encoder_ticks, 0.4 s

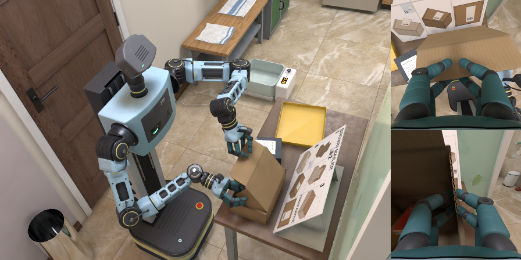R joints 14 28 -55 116 -47 -66 167, 528 -99 122, 98 -5 -17, -6 -100 -5, 0, tips 19 -8 129, 19 4 130, -19 8 129, -19 -5 130. L joints 85 29 -74 114 67 -96 161, 472 36 234, 42 -7 -90, -17 -99 0, 11, tips 20 13 130, 19 -14 131, -19 -14 131, -19 15 131. Torso joints 684. Base. Camera 824 -773 1348, -39 55 -74, 88 46 -11
2205,2367,1428,3372,1517,1302,3948,0,19,-8,129,19,4,130,-19,8,129,-19,-5,130,3017,2374,1203,3344,2811,952,3876,11,20,13,130,19,-14,131,-19,-14,131,-19,15,131,684,0,0,2048

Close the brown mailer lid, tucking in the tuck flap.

2209,2366,1429,3375,1525,1296,3938,0,19,8,121,19,-33,96,-19,-24,105,-19,32,98,2912,2438,1115,3531,2462,1011,3993,14,18,16,131,19,-15,131,-19,-14,131,-19,15,131,683,0,0,2048
